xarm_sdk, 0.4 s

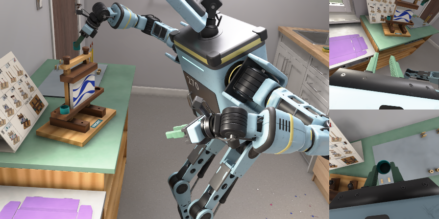R 486 -594 271, 52 -25 -82, -44 -90 0, 35. L 390 313 249, 43 -75 -49, -87 -50 0, 32. Base. Camera 830 1068 765, -42 -79 -45, -90 43 8
right.set_servo_cartesian([486.0, -593.6, 271.0, -179.9, -35.4, -26.0])
right.set_gripper_position(268)
left.set_servo_cartesian([390.2, 312.7, 248.6, 179.8, -60.4, -59.9])
left.set_gripper_position(246)
base.move(0.0, 0.0, 0.0)

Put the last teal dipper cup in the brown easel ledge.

right.set_servo_cartesian([476.2, -500.3, 293.8, -179.8, -34.9, -26.6])
right.set_gripper_position(232)
left.set_servo_cartesian([390.3, 312.9, 248.5, 179.8, -60.4, -59.9])
